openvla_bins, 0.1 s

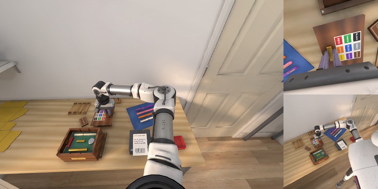R -231 134 751, 0 75 66, -100 2 -2, 13. Base. Camera 654, 0 -76 -65

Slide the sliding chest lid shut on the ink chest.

127 120 113 128 133 132 0 128 128 128
